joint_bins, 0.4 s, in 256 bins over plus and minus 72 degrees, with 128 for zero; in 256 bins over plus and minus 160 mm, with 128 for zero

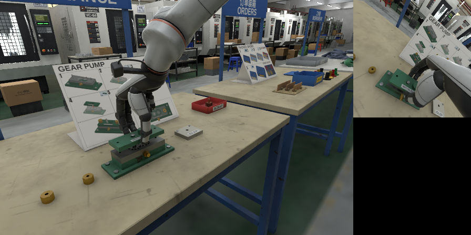R joints -25 22 103 -33 23 31, 666 273 85, 1 0 -100, 98 19 1, 52, tips 21 30 176, 34 103 178, 9 104 177, -14 61 79, -31 59 72. Torso joints 467. Camera 150 441 336, 80 -47 -36, -52 -86 -4

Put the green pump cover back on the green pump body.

128 130 129 125 125 133 70 128 128 128 128 128 128 128 128 128 128 128 128 128 128 128 128
